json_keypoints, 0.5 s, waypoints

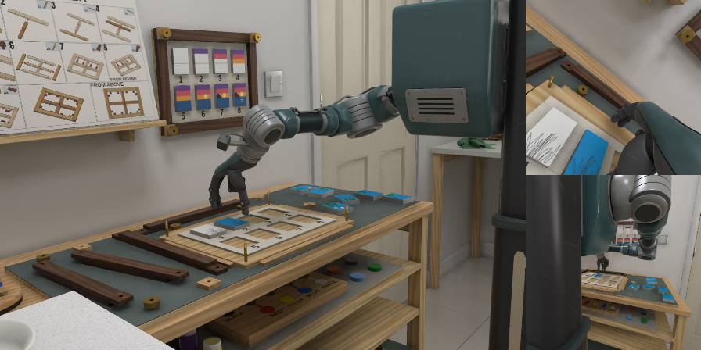R 516 143 67, 1 0 -100, 100 -1 1, 84, tips 15 -3 124, 24 96 125, 7 96 125, -10 40 66, -22 39 59. Base. Camera -322 891 357, 68 -70 -19, -72 -69 -4
{"arm": {"points": [514.4, 142.9, 187.4, 463.6, 143.2, 66.9, 567.9, 142.2, 68.1], "thumb": [14.7, -3.0, 124.1], "index": [23.7, 96.3, 125.1], "middle": [6.5, 96.4, 125.4], "ring": [-9.7, 40.3, 65.7], "little": [-21.7, 39.5, 59.0]}, "base": [0.0, 0.0, 0.000]}

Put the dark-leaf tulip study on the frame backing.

{"arm": {"points": [505.4, 100.2, 205.7, 461.5, 87.4, 85.2, 551.6, 113.6, 86.2], "thumb": [14.9, 5.0, 124.5], "index": [23.6, 90.6, 125.5], "middle": [6.5, 93.0, 125.4], "ring": [-10.7, 39.9, 65.8], "little": [-21.2, 39.1, 59.4]}, "base": [0.1, 0.0, 0.000]}
